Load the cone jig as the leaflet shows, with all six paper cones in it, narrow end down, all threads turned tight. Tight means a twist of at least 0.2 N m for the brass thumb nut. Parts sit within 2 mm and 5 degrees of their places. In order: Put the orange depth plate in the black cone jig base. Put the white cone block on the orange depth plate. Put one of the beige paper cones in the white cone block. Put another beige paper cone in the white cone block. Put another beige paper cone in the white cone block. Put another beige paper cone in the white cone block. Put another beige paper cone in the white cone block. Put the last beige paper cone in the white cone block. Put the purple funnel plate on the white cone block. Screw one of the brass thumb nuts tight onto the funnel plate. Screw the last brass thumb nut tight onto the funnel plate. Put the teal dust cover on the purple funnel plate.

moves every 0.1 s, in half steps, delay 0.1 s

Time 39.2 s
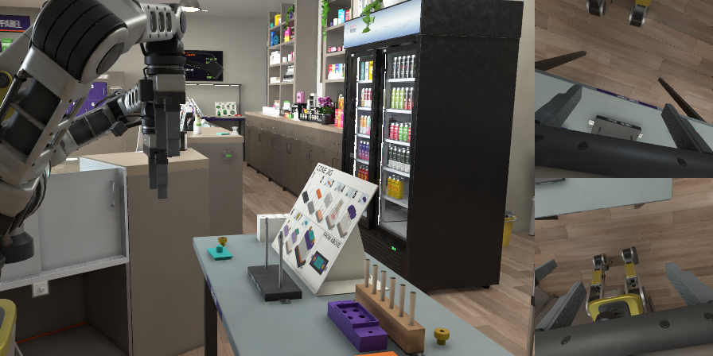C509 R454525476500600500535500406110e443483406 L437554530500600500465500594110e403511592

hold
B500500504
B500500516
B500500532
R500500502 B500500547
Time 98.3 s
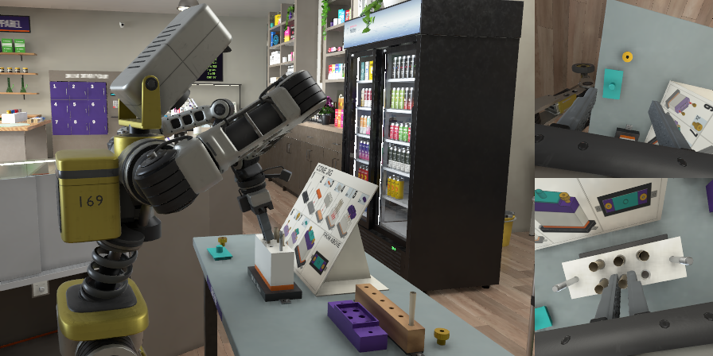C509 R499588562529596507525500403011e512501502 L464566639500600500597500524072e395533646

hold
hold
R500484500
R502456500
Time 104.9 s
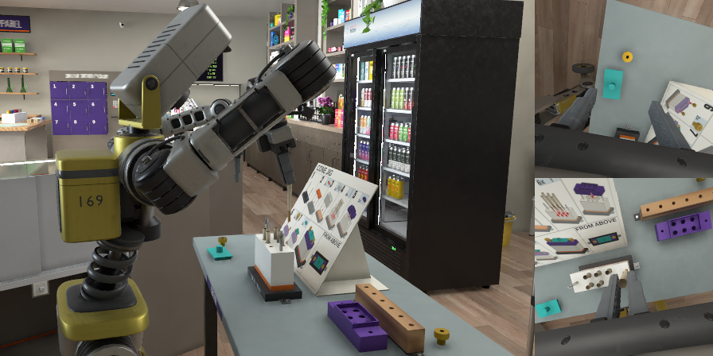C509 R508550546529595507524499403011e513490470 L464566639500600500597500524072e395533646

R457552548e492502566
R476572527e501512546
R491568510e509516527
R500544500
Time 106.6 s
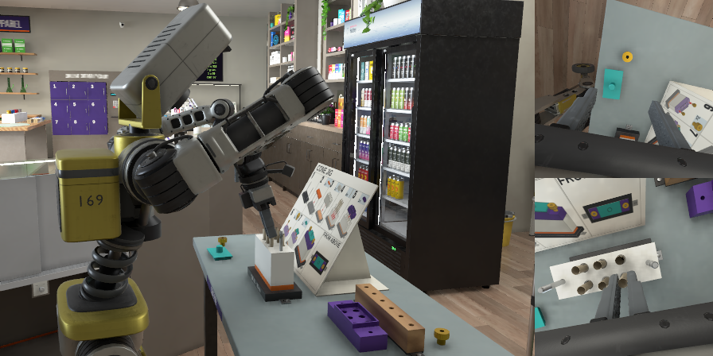C509 R500585555529595506524499403011e515500495 L464566639500600500597500524072e395533646

hold
hold
hold
R500500500500500500510
R500500500500500500507
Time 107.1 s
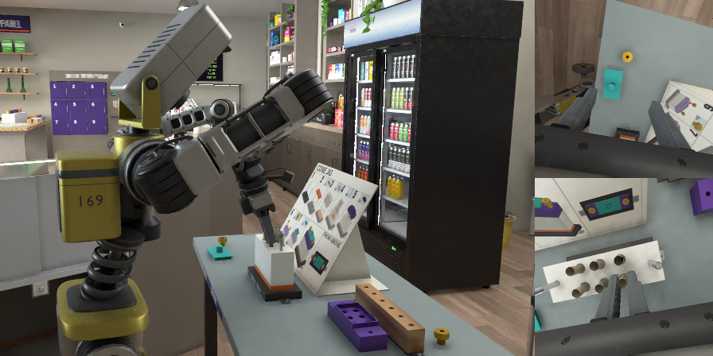C509 R500588555530595506524499403011e515500496 L464566639500600500597500524072e395533646

hold
hold
R502484500
R502454500
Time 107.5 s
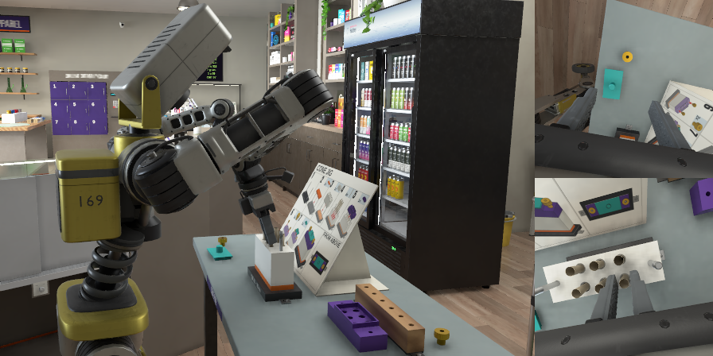C509 R500588555530595506524499403018e515500496 L464566639500600500597500524072e395533646

R509430490500508502500
R520420473500520504500
R535444450500536508500
R550490429499554510500e512496433
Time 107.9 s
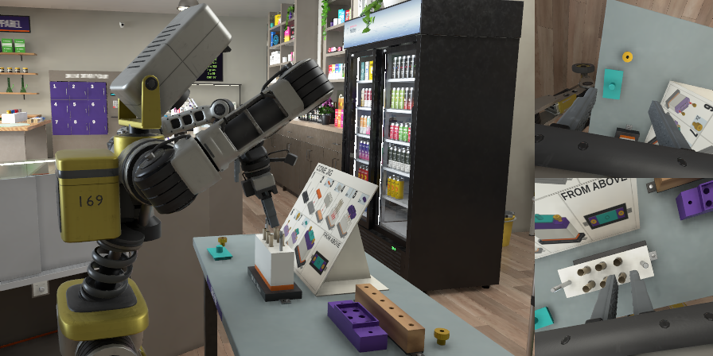C509 R502575552529596504517499401018e514495488 L464566639500600500597500524072e395533646

R559526417499564512500e518510429
R561534417501566512500e520520425
R561534417503566512540e517524421
R561534417505566512540
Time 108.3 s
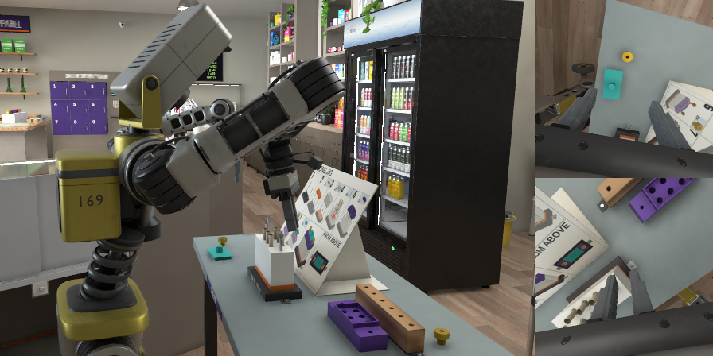C509 R514577536520598494473500404018e518497473 L464566639500600500597500524072e395533646

R561532417507566510531
R561532419508566508500
R561532421508566508500
R562532423510564509500e495554414
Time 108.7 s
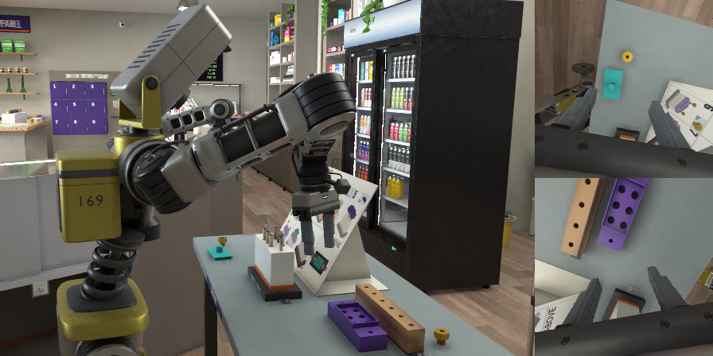C509 R528584518508599493430500428064e519504454 L464566639500600500597500524072e395533646

R558540427510560507500e495570418
R552554435508554502500e494568436
R539562454506540500500e496560458
R521564477504520500500e503546484
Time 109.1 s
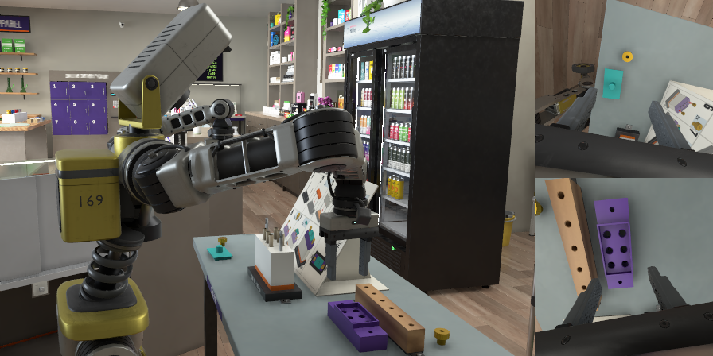C509 R540593502500600498406499466064e518517437 L464566639500600500597500524072e395533646

R506548492502506500500
R500522498
R500504500
hold
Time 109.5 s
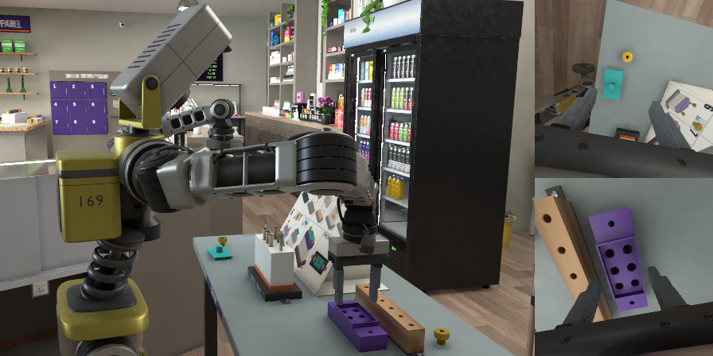C509 R543603499499600500403500475064e519524435 L464566639500600500597500524072e395533646

hold
R500520502
R500542502
R500552500
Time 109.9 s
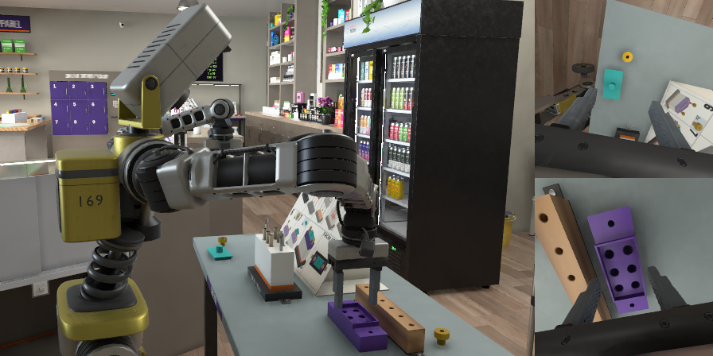C509 R543606499500600500403500475064e519524435 L464566639500600500597500524072e395533646

R502548500
R500540500
R500530500
R500516500
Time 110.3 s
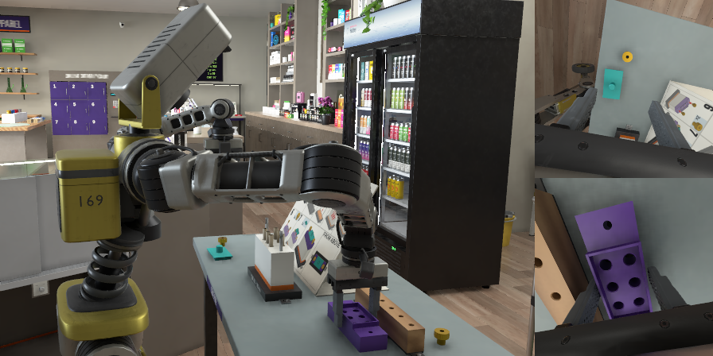C509 R543616499499600500403500475064e521529438 L464566639500600500597500524072e395533646

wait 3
R500498500500500500460
R500500500500500500460
R500500500500500500460
hold
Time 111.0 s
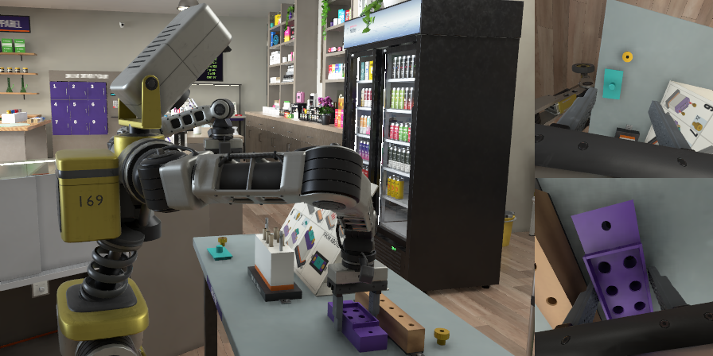C509 R543617499500600500403500475064e521530438 L464566639500600500597500524072e395533646

hold
R500500500500500500490
R500482502500500500490
R500452502500500500490
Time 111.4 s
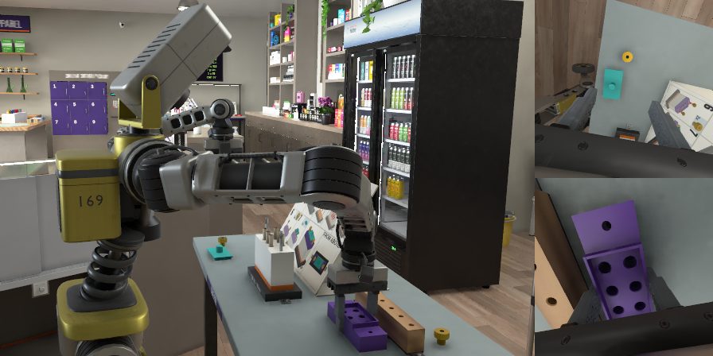C509 R543617499499600500403499475056e521530438 L464566639500600500597500524072e395533646

R498424506
R491406510
R485402525
R474408543
